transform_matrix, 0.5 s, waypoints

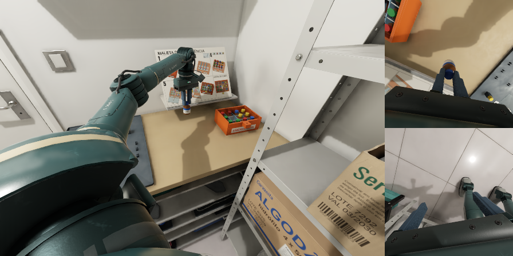R -104 -301 478, -1 0 -100, -31 95 0, 110. L 524 549 1016, 0 0 -100, -99 12 0, 20. Base. Head 46 35. Camera 90 63 1319, 57 58 -58, 72 -70 0
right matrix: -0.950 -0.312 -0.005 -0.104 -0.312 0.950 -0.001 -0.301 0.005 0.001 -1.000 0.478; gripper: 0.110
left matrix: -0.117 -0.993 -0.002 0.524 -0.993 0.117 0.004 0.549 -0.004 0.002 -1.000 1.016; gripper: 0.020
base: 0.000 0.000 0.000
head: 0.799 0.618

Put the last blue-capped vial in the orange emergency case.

right matrix: -0.950 -0.312 -0.006 -0.104 -0.312 0.950 -0.001 -0.301 0.006 0.001 -1.000 0.478
left matrix: -0.117 -0.993 -0.002 0.524 -0.993 0.117 0.005 0.549 -0.004 0.002 -1.000 1.016; gripper: 0.000
base: 0.045 0.055 -0.268
head: 0.796 0.618
